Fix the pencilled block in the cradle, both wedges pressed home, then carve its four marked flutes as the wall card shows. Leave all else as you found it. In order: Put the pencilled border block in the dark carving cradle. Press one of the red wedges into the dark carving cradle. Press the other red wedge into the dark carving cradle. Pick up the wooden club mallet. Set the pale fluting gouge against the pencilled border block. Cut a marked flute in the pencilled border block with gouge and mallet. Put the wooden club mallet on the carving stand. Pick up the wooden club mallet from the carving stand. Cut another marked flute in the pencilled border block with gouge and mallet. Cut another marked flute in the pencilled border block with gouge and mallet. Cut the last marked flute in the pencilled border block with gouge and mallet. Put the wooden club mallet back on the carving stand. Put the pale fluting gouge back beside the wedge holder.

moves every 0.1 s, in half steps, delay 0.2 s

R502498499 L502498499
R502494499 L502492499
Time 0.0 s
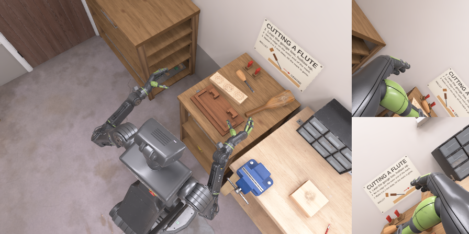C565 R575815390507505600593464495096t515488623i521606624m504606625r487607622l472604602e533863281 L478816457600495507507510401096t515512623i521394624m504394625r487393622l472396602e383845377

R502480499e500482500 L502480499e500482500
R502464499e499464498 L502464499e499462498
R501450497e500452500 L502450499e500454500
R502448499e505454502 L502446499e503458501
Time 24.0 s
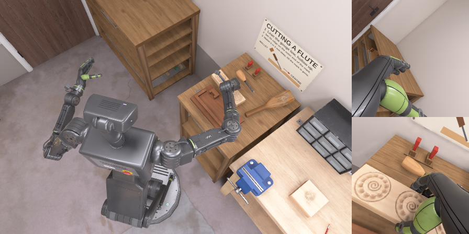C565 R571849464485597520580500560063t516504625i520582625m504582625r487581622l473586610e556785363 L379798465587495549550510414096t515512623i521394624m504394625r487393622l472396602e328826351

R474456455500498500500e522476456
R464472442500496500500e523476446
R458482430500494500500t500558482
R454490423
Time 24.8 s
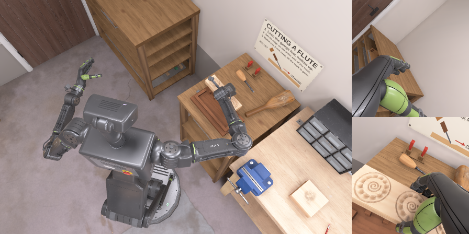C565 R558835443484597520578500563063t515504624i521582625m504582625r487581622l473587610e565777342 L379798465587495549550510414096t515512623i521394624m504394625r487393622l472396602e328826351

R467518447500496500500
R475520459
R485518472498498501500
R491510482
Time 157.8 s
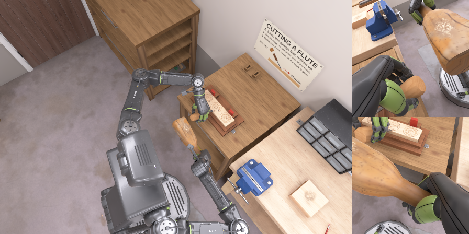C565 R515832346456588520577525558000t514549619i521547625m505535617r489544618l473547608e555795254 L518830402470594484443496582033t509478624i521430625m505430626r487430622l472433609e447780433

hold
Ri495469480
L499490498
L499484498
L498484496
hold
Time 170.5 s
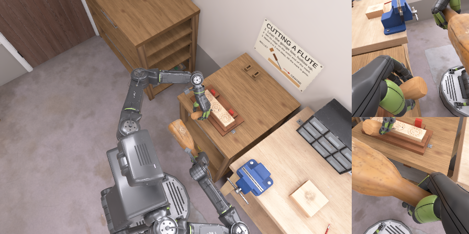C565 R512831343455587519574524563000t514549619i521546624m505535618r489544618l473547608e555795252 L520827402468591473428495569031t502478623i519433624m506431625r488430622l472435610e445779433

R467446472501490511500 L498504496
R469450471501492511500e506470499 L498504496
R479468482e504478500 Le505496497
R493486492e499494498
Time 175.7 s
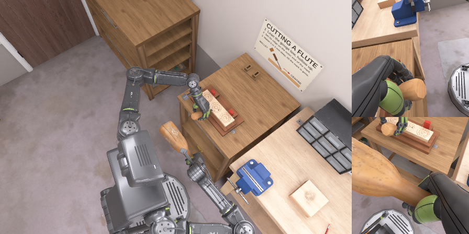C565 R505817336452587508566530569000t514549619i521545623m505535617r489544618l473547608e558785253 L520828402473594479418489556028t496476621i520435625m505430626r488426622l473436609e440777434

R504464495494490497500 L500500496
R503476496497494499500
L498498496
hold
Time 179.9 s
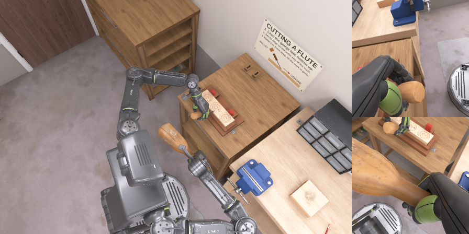C565 R508812334458591497562531572000t513549619i521544623m505535617r489544618l473547609e559777257 L519828401473594479418489556026t488475619i517438624m504431625r488425622l472433609e439776434

hold
L497498499
L493494504
L490492510
L490496510t522456483i503520492m501516494
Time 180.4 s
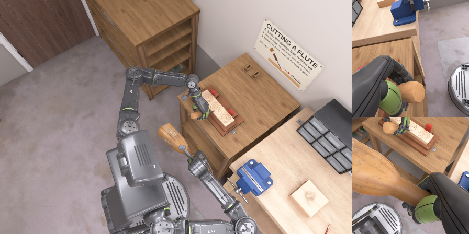C565 R508813334458591497562531572000t513549619i521544623m505535617r489544618l473547609e559777257 L519828402473594479418489556025t488475619i517438624m504431625r488425622l472432609e439776434

Rt509533478 L491504505
Li501518492m500515494l501504499
Lt523456483i498516493r499509498
hold
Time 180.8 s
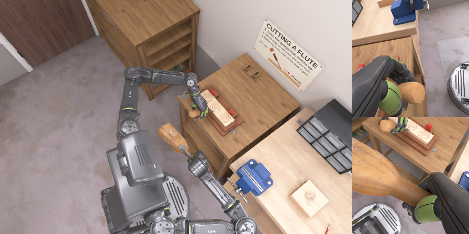C565 R508813334458591497562531572000t513549619i521544623m505535617r489544618l473547609e559777257 L517828404473594479418489556024t488475619i522441623m506432625r489425622l474431609e437776434

hold
L503494496500498500500
L508488493
L517480486504498498500t524455483m500515494l501505500
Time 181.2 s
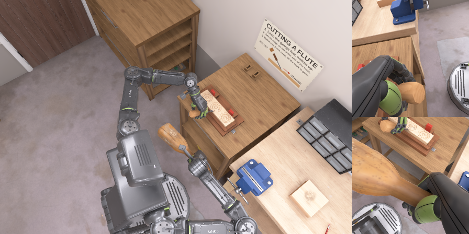C565 R508813334458591497562531572000t513549619i521544623m505535617r489544618l473547609e559777257 L517828404473594479418489556024t487475619i520440624m505432625r488425622l473431609e437776434

L528474476505498497500
L540476465506496494500
L550484457507496492500
L561496449509494488500e550504496
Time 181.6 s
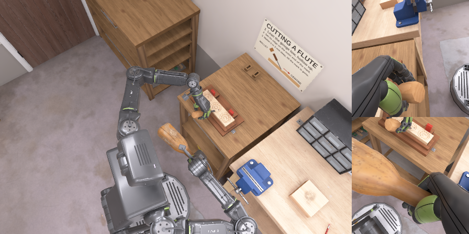C565 R508813334458591497562531572000t513549619i521544623m505535617r489544618l473547609e559777257 L522825401475595481417489555025t489475619i520439624m505432625r488425622l473433609e440776434

Ri496472481 L572508443511494487500e561508492
L572512441511494487500t524454482l501504499e569508488
L571514441511494487500
L571514441513492486500
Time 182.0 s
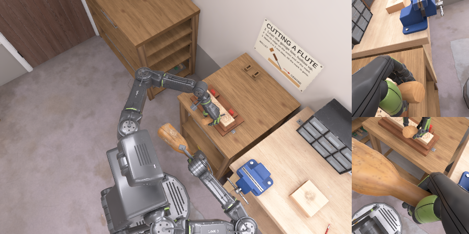C565 R508812334458591497562531572000t513549619i521544623m505535617r489544618l473547609e559777257 L536826390483598486414492551025t489475619i520439624m505431625r488425622l473433609e451777433

L572514441513492486500
L568518445511494487500
L560524452510494490500
L551532464509496491500i499519492
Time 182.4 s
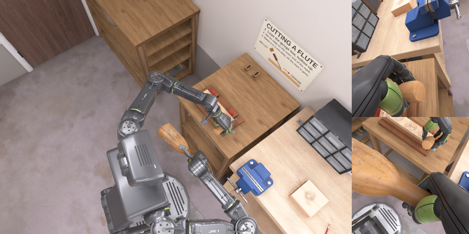C565 R508812334458591497562531572000t513549619i521544623m505535617r489544618l473547609e559777257 L552830378492600494411496545026t490476620i520438624m505431625r488425622l473434609e466780429

L543538475507496492500
L536542483
Rt509532479i496471481 L530542488504498495500
L527540490504498495500
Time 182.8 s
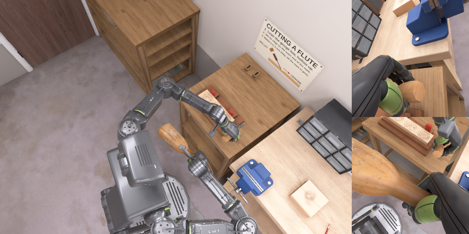C565 R508813334458591497562531572000t513549619i521544623m505535617r489544618l473547609e559777257 L564838372498600500409498542026t490476620i519438624m505431625r488425622l472434609e477784423

L522536490503498496500
L515524494
L509512495501500497500
hold
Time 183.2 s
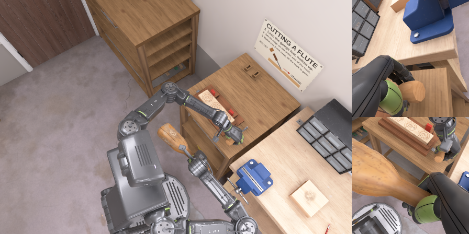C565 R508813334458591497562531572000t513549619i521545624m505535617r489544618l473547609e559777257 L569846370500600501409499541026t490476620i519438624m505431625r488426622l472434609e482789418

L499498498502500499500
Ri496470479 L499496498
hold
Ll503503500e504496498
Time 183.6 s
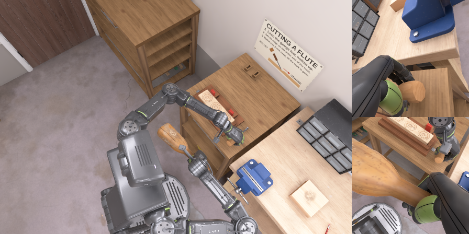C565 R508812334458591497562531572000t513549619i521545624m505535617r489544618l473547609e559777257 L570848370501600502409500541026t490476620i519438624m505431625r488426622l472434609e483790417

L499502498501500497500
L496510497
L496520497504500498500
L498524496503500496500
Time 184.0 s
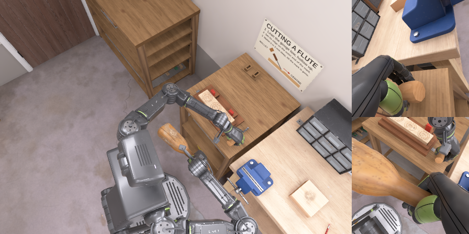C565 R508812334458591497562531572000t513549619i521544623m505535617r489544618l473547609e559777257 L571849370502600502409501541026t490476620i519438624m505431625r488425622l473434609e483789417

L498522496
L497514499502500499500
L497506499
L497504499
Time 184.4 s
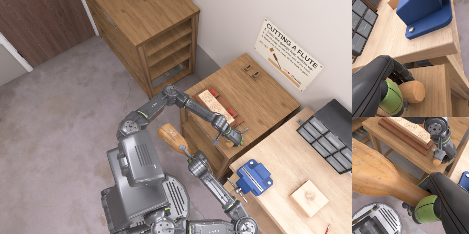C565 R508813334458591497562531572000t513549619i521544623m505535617r489544618l473547609e559777257 L571854370503600503409502541026t490476620i519438624m505431625r488425622l473434609e482792416

hold
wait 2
Lt511475495i500510497m500508497r500504499l501501500
Lt499500500i500501500m500501500r500501500l500500501
L499496498498504501500t500502500i500498500m500498500r500498500l500498500
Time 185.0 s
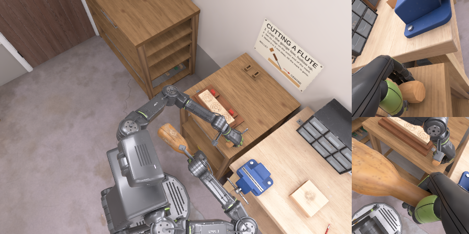C565 R508812334458591497562531572000t513549619i521544623m505535617r489544618l473547609e559777257 L571854370504600504409502542026t490476620i519438624m505431625r488426622l473434609e482793416

Rt509532480i496470479 L497496499498508501500t500503500i500496500m500496500r500495500l500495500
L498498501498516501500t508509501i500489500m500490499r500490500l500491500
L499498503499522503500t517520503i500475501m499480500r500482500l500478499
L500496504499526503500t519515503i501481501m499486500r500488499l501483500
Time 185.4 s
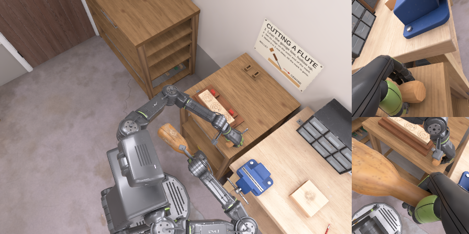C565 R508813334458591497562531572000t513549619i521544623m505535617r489544618l473547609e559777257 L570854370503600503411501545034t490480620i519434624m505428626r488422622l472431610e482793416

L500496504499528503500t514507502r500497499
L500498504499530503500t508499502m499500500r500504499l500497499
L499498503497532504500t505498501
L499496503496530502500
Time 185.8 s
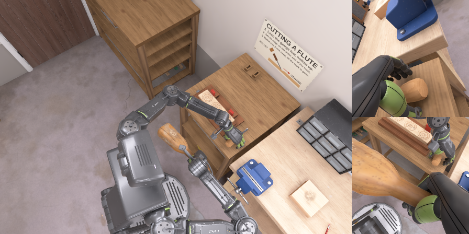C565 R508813334458591497562531572000t513549619i521544623m505535617r489544618l473547609e559777257 L571854371502600502422500562068t511496624i520413625m505412626r488409622l473411609e484792416

L499496503498526501500
L498498501500516500500e511500492
L498498496
hold
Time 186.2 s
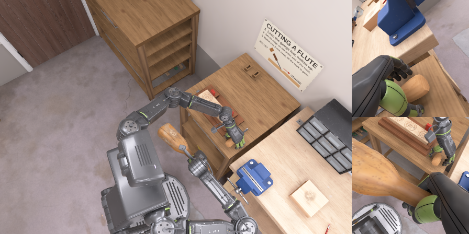C565 R508813334458591497562531572000t513549619i521544623m505535617r489544618l473547609e559777257 L571854372500600500436500577066t514494624i520413625m504413626r488412621l473413610e486793413

hold
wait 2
L498498501
hold
L498498501501500502500
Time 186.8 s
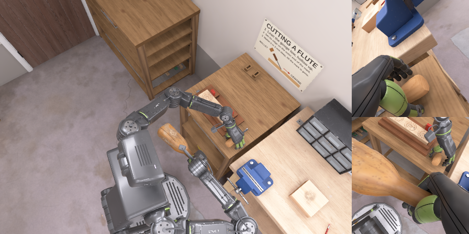C565 R508812334458591497562531572000t513549619i521544623m505535617r489544618l473547609e559777257 L571854372500600500436500577066t514494624i520413625m504413626r488412621l473413610e487793413

hold
hold
Rt509531480
L500498500t501495500i501505500m500505500r500505500l499501499
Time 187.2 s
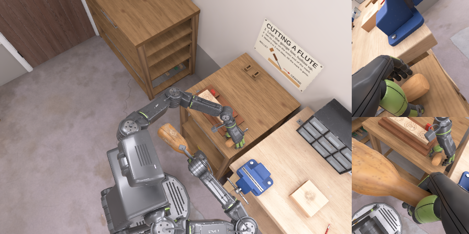C565 R508813334458591497562531572000t513549619i521544623m505535617r489544618l473547609e559777257 L571854373499600500436499577066t514494624i520413625m504413626r488412621l473413610e487793413

L500496504l499501499
L501496506t500495500i500505500m500505500r500505500l499500499
Lt500495500i500504500m500504500r500504500l499497498
Lt501487499i500507500m500504499l499500498
Lt500498500i500501500m500502500l499496498
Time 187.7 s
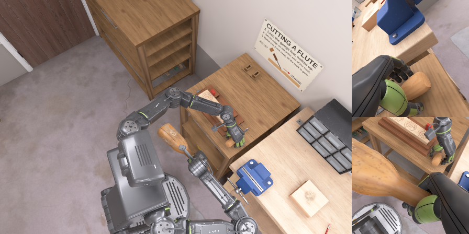C565 R508813334458591497562531572000t513549619i521544623m505535617r489544618l473547609e559777257 L571854374499600500436499577055t515489624i521419625m504418626r488418621l473418611e487793413

Lt501487498i500508499m500505499r500508500l500508498
Rt509531481i496469478 Lt499498500i500505500m500504500r500504500l500501499
Lt499497500i500505500m500505500r500505500l500504500
Lt499505501i500499500m500504500r500505500l500505500
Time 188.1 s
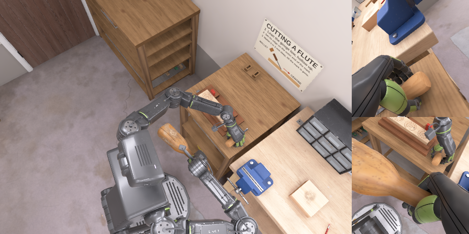C565 R508813334458591497562531572000t513549619i521544623m505535617r489544618l473547609e559777257 L571854374499600500436499577039t516478624i521426625m504423625r488424621l473421609e487793413

Lm500505500l500505500
Lm500505500r500504500l500505500
Lt501498500i500501500m501500500r500503500l500505500
Lt502475494i499512498m500504498l500504500
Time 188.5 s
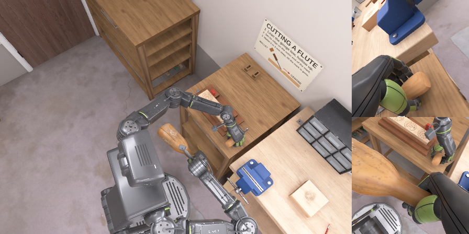C565 R508813334458591497562531572000t513549619i521544623m505535617r489544618l473547609e559777257 L571854374499600500436499577040t515482624i521426625m504429625r488429621l472425609e487793413

Lt505456483i499523494m500510496r500502500
Lt506451475i499527491m500516494
Lt506454476i500528490m501517494r500508498
Lt505453476i500531489m501519493l500503500
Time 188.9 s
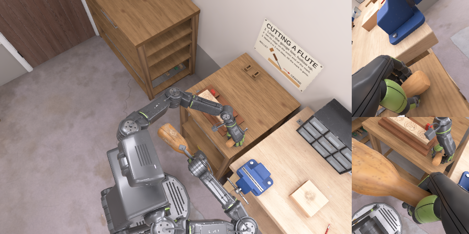C565 R508813334458591497562531572000t513549619i521544623m505535617r489544618l473547609e559777257 L571854374499600500436499577032t516475623i520428625m504428625r488431622l472430609e487793413

hold
Lt504453475
hold
hold
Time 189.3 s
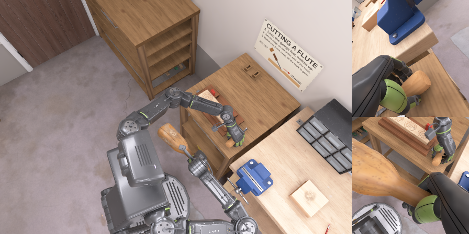C565 R508813334458591497562531572000t513549619i521544623m505535617r489544618l473547609e559777257 L571854374499600500436499577031t516475624i522429625m504429625r487433621l472433609e487793413

hold
hold
L498496496
Rt509530482i496468477
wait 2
L498488496
L496476497
L494456497
L490440494
